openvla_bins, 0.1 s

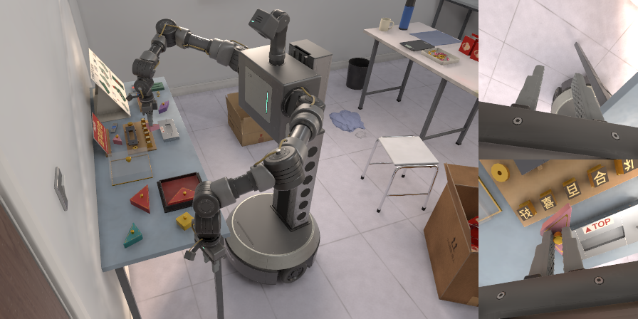R -439 -185 1778, 0 78 63, -13 -62 77, 12. L -92 342 1176, 0 78 63, -61 -50 62, 37. Base. Camera 1096, 0 -78 -63

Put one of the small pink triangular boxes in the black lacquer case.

128 128 128 128 128 128 0 128 128 128 128 128 128 86 127 128 120
